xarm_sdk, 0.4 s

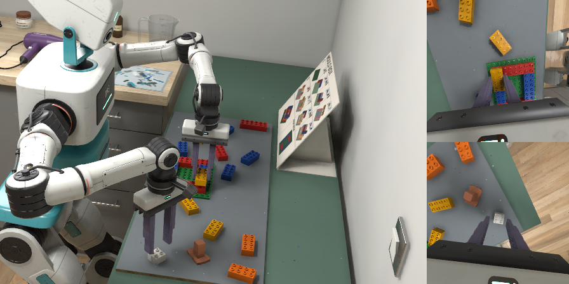R 364 -361 60, 0 0 -100, -64 -77 0, 48. L 437 -36 62, 0 0 -100, -100 -1 0, 30. Base. Camera 517 -1508 1024, -3 87 -50, 99 9 9
right.set_servo_cartesian([364.3, -361.1, 60.3, -179.8, -0.1, -39.6])
right.set_gripper_position(321)
left.set_servo_cartesian([437.0, -35.6, 62.2, 179.9, 0.0, -89.6])
left.set_gripper_position(201)
base.move(0.0, 0.0, 0.0)

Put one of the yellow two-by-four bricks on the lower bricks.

left.set_servo_cartesian([436.6, -34.3, 55.7, 179.9, 0.0, -90.0])
left.set_gripper_position(2)
base.move(0.1, 0.0, 0.0)
